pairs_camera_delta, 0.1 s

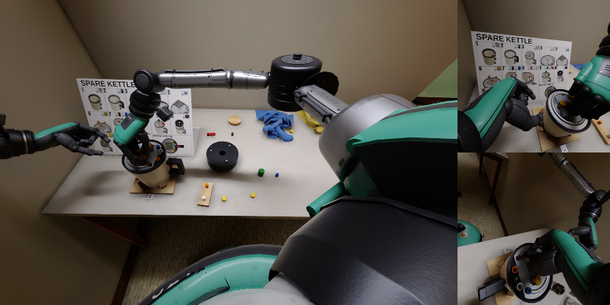R -268 8 494, -3 63 78, -77 48 -42, 0, tips 6 36 124, 24 57 125, 7 45 69, -10 42 61, -21 40 56. L -395 -21 498, 69 43 58, 5 78 -62, 22, tips 15 -21 124, 15 -72 125, 6 -43 74, -10 -40 66, -21 -39 60. Base. Head -32 48. Camera 567, 3 -63 -77

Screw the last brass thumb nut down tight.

R: position x=+0 y=+0 z=+0 thumb thumb_x=+11 thumb_y=+8 thumb_z=-3 index index_x=-4 index_y=-8 index_z=-4 middle middle_x=+0 middle_y=+0 middle_z=+0 ring ring_x=+0 ring_y=+0 ring_z=+0 little little_x=+0 little_y=+0 little_z=+0 | L: position x=+0 y=+0 z=+0 grip=+1 thumb thumb_x=+0 thumb_y=+0 thumb_z=+0 index index_x=+0 index_y=+0 index_z=+0 middle middle_x=+0 middle_y=+0 middle_z=+0 ring ring_x=+0 ring_y=+0 ring_z=+0 little little_x=+0 little_y=+0 little_z=+0 | base forward=+0 left=+0 turn_left=+0.0
